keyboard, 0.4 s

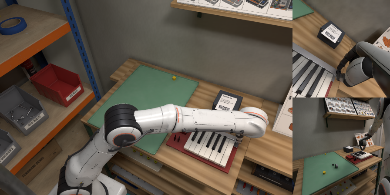R 341 851 556, 0 100 -2, 53 2 85, 1, tips 17 50 177, 26 81 179, 9 63 99, -14 58 88, -31 58 79. Base. Camera 1801, -6 71 70, 100 9 0

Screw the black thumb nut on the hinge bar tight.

> z5 thumb -1 -16 3 index -3 15 4
